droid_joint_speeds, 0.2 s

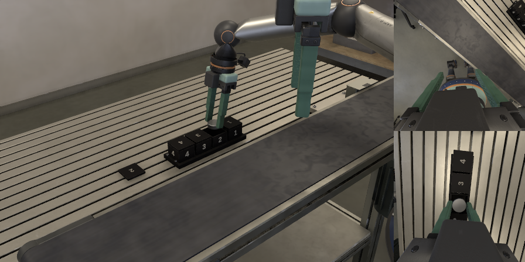R joints 105 63 -116 70 108 -72 -42, 508 -456 76, 13 12 -98, 70 -71 1, 35. L joints 142 7 -101 77 141 -99 69, 348 -7 374, 0 0 -100, 0 -100 0, 80. Torso joints 347. Camera 415 558 638, 12 -86 -50, -99 -12 -2

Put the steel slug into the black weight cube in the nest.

[-0.05, -0.02, 0.00, -0.03, 0.01, 0.04, -0.01, 1.00, 0.00, 0.00, 0.00, 0.00, 0.00, 0.00, 0.00, 0.00, 0.000]
